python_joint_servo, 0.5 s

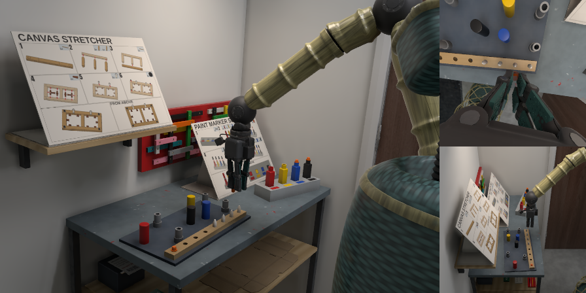R joints 155 10 18 111 -21 -49 25, 668 -134 943, -1 0 -100, 4 -100 0, 11. Torso joints 467. Base. Camera -167 715 1368, 71 -65 -25, -66 -75 5
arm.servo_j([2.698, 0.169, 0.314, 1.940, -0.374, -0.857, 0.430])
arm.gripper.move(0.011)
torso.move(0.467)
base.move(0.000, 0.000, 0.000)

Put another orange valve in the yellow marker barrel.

arm.servo_j([2.711, 0.303, 0.199, 1.863, -0.450, -0.947, 0.309])
arm.gripper.move(0.000)
